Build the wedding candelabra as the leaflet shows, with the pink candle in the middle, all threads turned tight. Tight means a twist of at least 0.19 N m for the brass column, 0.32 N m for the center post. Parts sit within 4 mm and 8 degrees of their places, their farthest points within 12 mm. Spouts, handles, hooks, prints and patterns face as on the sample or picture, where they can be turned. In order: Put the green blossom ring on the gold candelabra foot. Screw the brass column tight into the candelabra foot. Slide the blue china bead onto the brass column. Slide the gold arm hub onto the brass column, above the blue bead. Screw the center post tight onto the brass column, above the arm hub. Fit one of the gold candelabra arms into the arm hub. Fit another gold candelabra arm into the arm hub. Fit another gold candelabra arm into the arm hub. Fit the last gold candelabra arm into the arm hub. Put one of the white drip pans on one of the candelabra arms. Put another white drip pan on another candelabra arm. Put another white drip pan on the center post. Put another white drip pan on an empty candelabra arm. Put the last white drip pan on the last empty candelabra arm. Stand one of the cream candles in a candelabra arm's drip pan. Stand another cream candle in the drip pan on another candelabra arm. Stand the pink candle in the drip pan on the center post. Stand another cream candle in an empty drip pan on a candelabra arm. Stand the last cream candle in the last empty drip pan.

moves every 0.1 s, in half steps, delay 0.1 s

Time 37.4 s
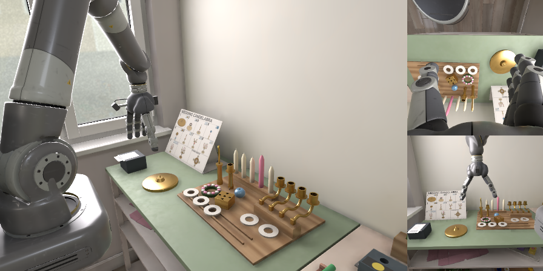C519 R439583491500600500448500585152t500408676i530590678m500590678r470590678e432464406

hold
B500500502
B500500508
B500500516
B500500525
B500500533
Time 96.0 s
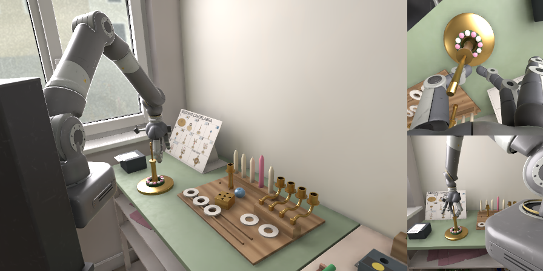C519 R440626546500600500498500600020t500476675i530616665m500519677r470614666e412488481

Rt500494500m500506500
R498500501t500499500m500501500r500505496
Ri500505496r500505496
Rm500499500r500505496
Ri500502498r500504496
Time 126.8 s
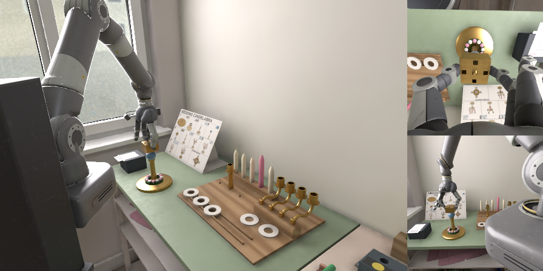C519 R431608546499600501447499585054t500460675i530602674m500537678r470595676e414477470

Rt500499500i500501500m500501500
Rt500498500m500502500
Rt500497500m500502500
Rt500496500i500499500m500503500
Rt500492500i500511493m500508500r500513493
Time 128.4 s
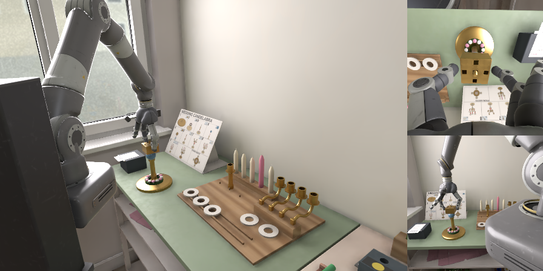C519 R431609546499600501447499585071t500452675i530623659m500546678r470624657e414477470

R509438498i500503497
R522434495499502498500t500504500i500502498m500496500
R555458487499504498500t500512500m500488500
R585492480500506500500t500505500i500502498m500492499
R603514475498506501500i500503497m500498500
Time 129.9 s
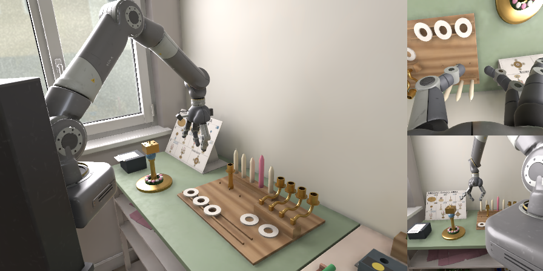C519 R492607531500600500459500591043t500465675i530622660m500532678r470624657e440484467

R598528476502506499500r500500501
R590532478500506500500
R577534482499506498500
R552532487r500501499
R526528493
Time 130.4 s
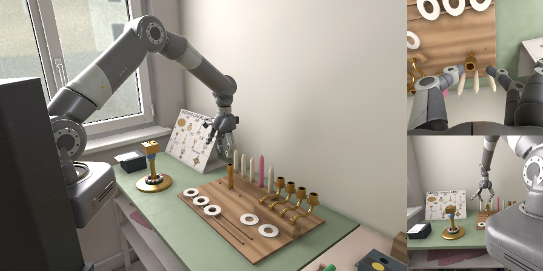C519 R517616525499600499465501594047t500464675i530623659m500534678r470623658e455495468

R510516497502500499500
hold
hold
hold
R498516501
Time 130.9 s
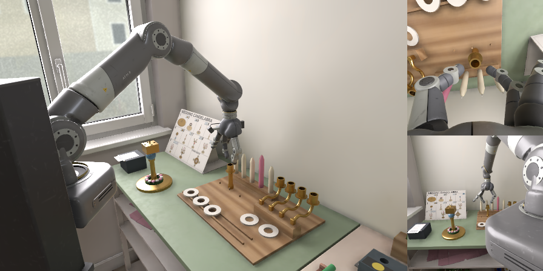C519 R521619524500600500465500594047t500464676i530623659m500534678r470623658e458498469

R498532501
R498540501
R500538500
R499532498
R500524500
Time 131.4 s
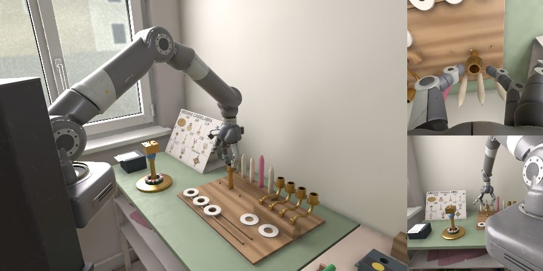C519 R521627524500600500465500594047t500464676i530623659m500534678r470623658e460502470

R500512500
hold
hold
Rt500503500m500496500
Rt500504500m500495500
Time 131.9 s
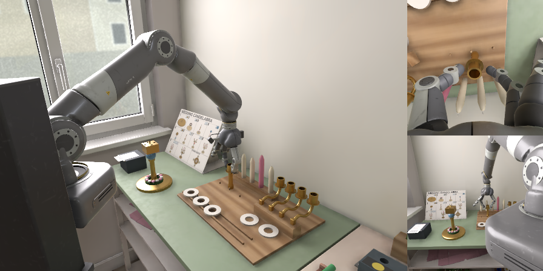C519 R521631524500600500465500594047t500464676i530623659m500534678r470623658e460504471

Rt500504500m500495500
Rt500504500m500495500
Rt500504500m500495500
Rt500504500m500495500
Rt500504500m500495500
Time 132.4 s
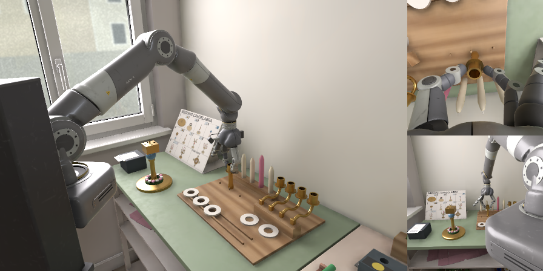C519 R521631524500600500465500594034t500470675i530623659m500527678r470623658e460504471

Rt500504500m500495500
Rt500504500m500495500
Rt500503499i500501499m500494498r500501499
Rt500511496i500498501m500481492r500498502
Rt500519493i500495504m500470486r500494505
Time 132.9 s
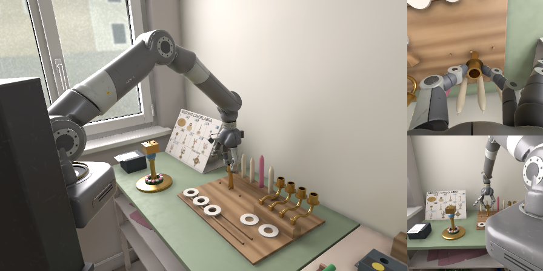C519 R521631524500600500465500594026t500473676i530622659m500522678r470623659e460504471

Rt500522491i500492506m500467484r500491507
Ri500494505r500491507
Rt500522492i500496503r500494504
Ri500498501r500498502
hold
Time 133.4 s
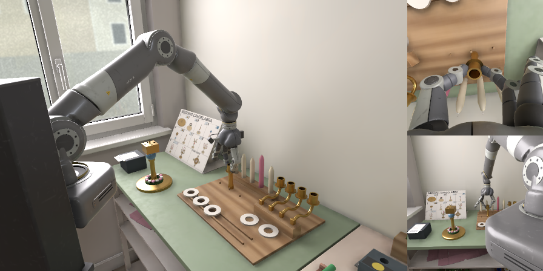C519 R521631524500600500465500594023t500474675i530610669m500521677r470608670e460504471

R500496500
R500482500i500496503r500499501
R498464501i500494503r500496502
R487442503500496500500i500496502r500497502e475466492
R471424506500490500500
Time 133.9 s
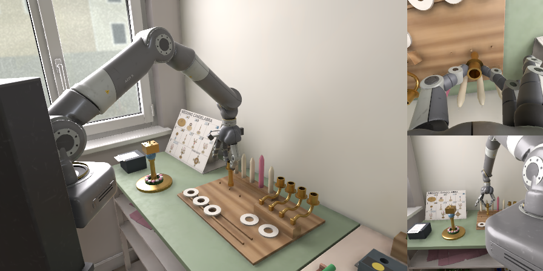C519 R520626524500600500465500594023t500474675i530603673m500521677r470606672e459502470

R448422513500482500500i500497502r500497501
R432426516500476500500i500495502r500499500
R421436518498474501500i500496502r500498501
R415444520498472501500r500496502
R412450520498470501500i500497501
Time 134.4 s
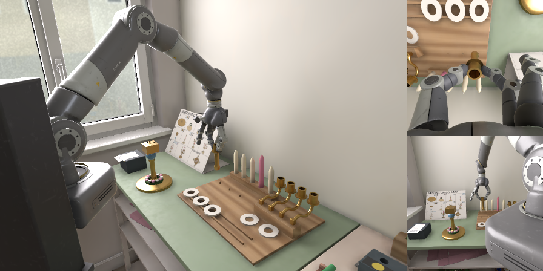C519 R504607528500600500447500585023t500475675i530599675m500521677r470603673e448487466

R410450522500468500500
R410450522500470500500r500497501
R410450522498470501500i500498501r500497501
R413452522498470501500
R412452523498470501500r500497501
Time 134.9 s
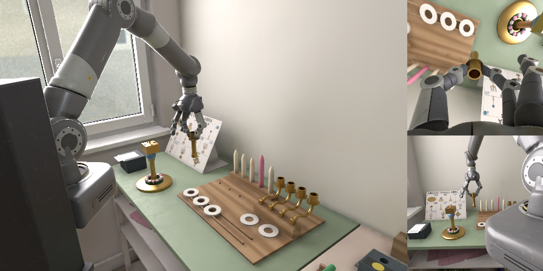C519 R479593534500600500424500565023t500475675i530595676m500521677r470597675e435476461

R412452520498470501500
R412452520500470500500
R410452522501470502500
R410450522498470501500
R410452522498470501500
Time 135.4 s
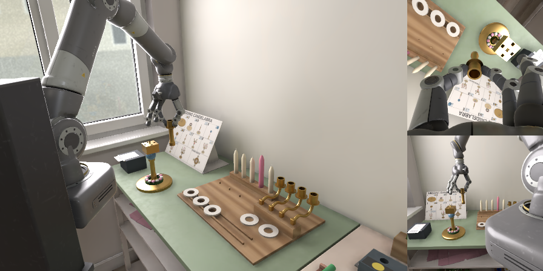C519 R454580540500600501409500540023t500475675i530595677m500521677r470594676e425470456

R410456522498468501500
R413464519500470500500
R423478518500474500500
R449502512500484503500
R481518506500494503500
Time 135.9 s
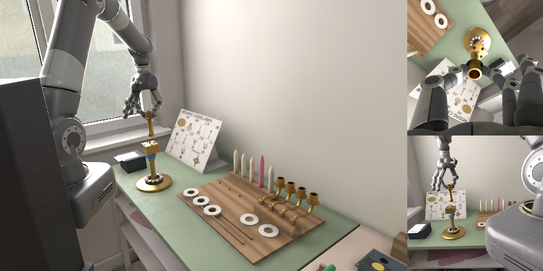C519 R431572545500600500401500514023t500475675i530595677m500521677r470594676e418467454

R498516501
R500506500500500500500
hold
hold
R502506496501500502500
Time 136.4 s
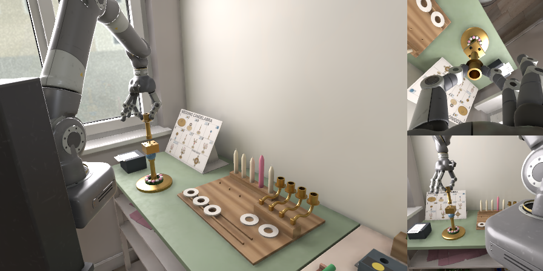C519 R430575546500600500401500513023t500475675i530595677m500521677r470594676e418468455

R500516494
R500518497501500502500
R500514500
R500510500
R500508497
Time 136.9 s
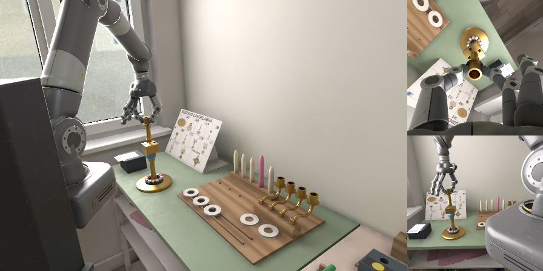C519 R430579545499600501401499513023t500475675i530595677m500521677r470594676e418468456

hold
R500500500
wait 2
R501498502499500498500t500518493m500472488
R501498502497506497500t500516494m500475490
R501500502500544497500t500515495m500477491
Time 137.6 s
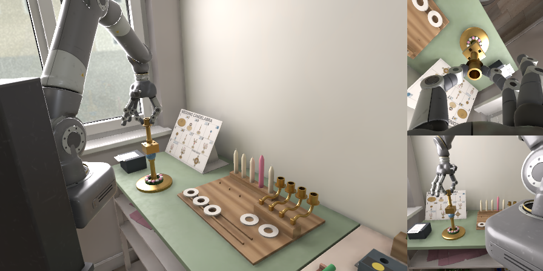C519 R430580545499600500401499513023t500475675i530595677m500521677r470594676e418469456

R503500500502586499500t500514495m500478491
R503500500500602500500t500513496m500479492
R503500500500604500500t500512496m500480493
R502500499500606500500
R502500499500606500500m500481493
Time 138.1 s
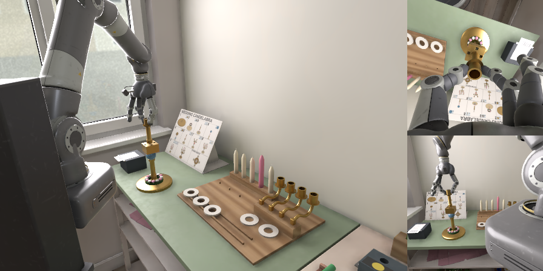C519 R430580546500600500435500576023t500475675i530595677m500521678r470594676e414469457

R502500499500604500500t500511496
R502500499500604500500
R502500499499606498500
R502500499499606498500e471502509
R502500496500604500500m500481493
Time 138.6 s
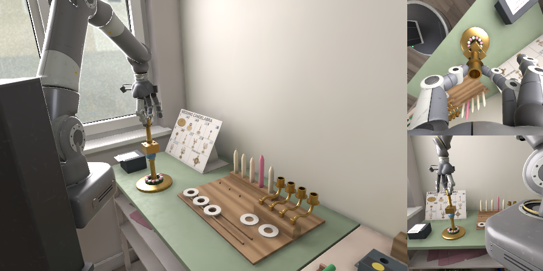C519 R430580546500600500530500595023t500475675i530595677m500521678r470594676e409469459

R502500496500604500500
R500500497500604500500
R500500497500606500500
R500500497500606500500
R500500497500604500500
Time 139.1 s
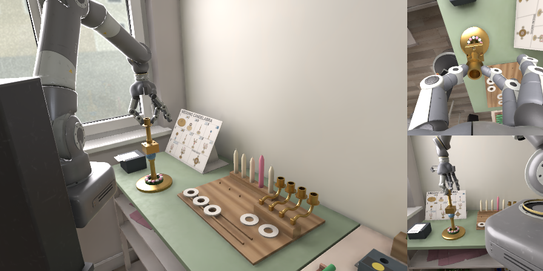C519 R431580546500600500597500526023t500475675i530595677m500521678r470594676e402470460

R500500497500604500500
R499500498500604500500
R499500498500606500500
R499500498500606500500
R499500498500604500500
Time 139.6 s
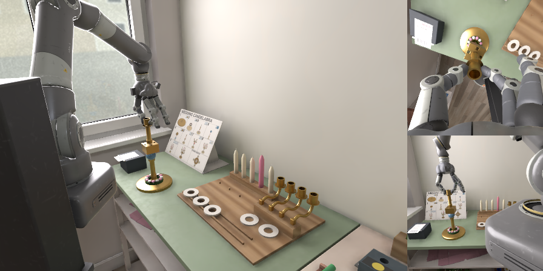C519 R431580546500600500573500432023t500475675i530595677m500521678r470594676e395471462

R499500498500604500500
R499500498500604500500
R499500498500604500500
R498500501502604499500
R500500500502598499500
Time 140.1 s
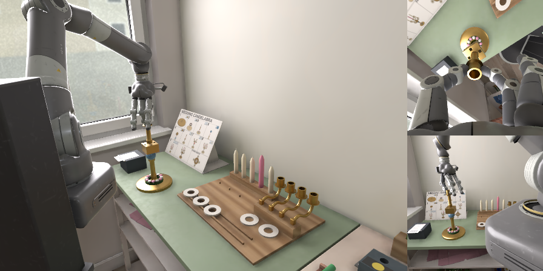C519 R431580545500600500482500402023t500475675i530595677m500521678r470594676e386475465

R500500500500560500500
R500500500500520500500
hold
hold
R500502503500502500500t500508497m500486495
